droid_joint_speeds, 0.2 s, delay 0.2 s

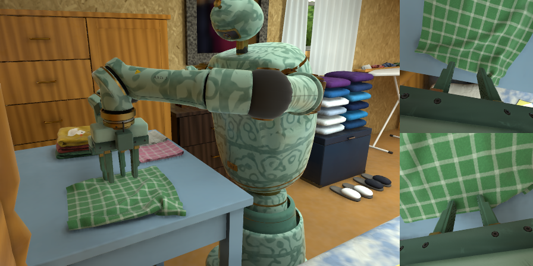R joints 98 15 -83 81 119 -108 10, 569 -29 834, 0 9 -100, 100 0 0, 40. L joints 116 34 -94 84 136 -108 -8, 595 175 922, 0 -8 -100, -100 4 0, 43. Torso joints 191. Base. Camera 748 785 1204, -48 -83 -30, -86 50 -1

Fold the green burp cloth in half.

[0.01, 0.01, 0.00, 0.02, -0.01, 0.00, 0.02, 0.70, 0.00, 0.00, 0.00, 0.01, 0.00, 0.00, 0.00, 0.61, -0.001, 0.000, 0.000, 0.00]
